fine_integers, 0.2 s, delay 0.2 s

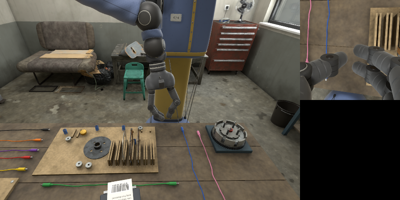R 743 -136 176, 30 19 -94, 4 -98 -19, 8, tips 0 -16 176, 15 15 178, -15 15 178. Base. Camera 1229 -190 579, -82 -1 -57, -2 100 1
74303,-13554,17625,-29144,-196,-4466,762,0,-1552,17644,1517,1455,17797,-1517,1465,17791,0,0,0

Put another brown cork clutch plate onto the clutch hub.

76253,-21860,18435,-32241,-313,-6293,767,0,-1575,17654,1517,1368,17807,-1517,1466,17785,-2,-3,0
